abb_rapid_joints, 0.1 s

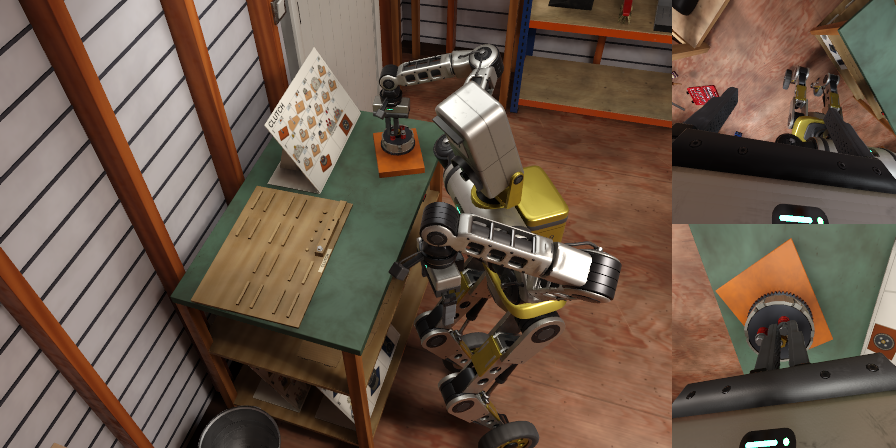R joints 64 135 -82 110 104 -74 -89, 118 -583 129, 0 0 -100, 90 -44 0, 11. L joints 7 142 28 95 -31 109 -153, 283 287 466, 0 0 -100, 0 -100 0, 110. Torso joints 372. Base. Camera 550 980 1527, -9 -66 -75, -97 24 -10
T_ROB_R: MoveAbsJ [64.0,134.9,-82.2,110.1,104.0,-73.7,-89.4], vmax, fine, tool0;
T_ROB_R: g_MoveTo 10.9;
T_ROB_L: MoveAbsJ [6.7,142.1,28.1,95.1,-30.7,108.6,-153.4], vmax, fine, tool0;
T_ROB_L: g_MoveTo 110.0;
Set_torso [371.9];
Set_base [0.0,0.0,0.0];

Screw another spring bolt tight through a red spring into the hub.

T_ROB_R: MoveAbsJ [60.2,135.0,-81.3,109.9,105.9,-71.7,-60.8], vmax, fine, tool0;
T_ROB_R: g_MoveTo 6.9;
